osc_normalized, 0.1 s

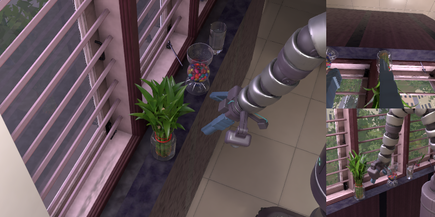R 516 120 186, 48 3 -88, -20 98 -8, 110. Camera 314 952 1433, 24 -55 -80, -92 -39 0

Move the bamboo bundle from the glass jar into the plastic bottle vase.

[0.024, 0.086, -0.065, 0.004, -0.091, -0.031, -0.84]
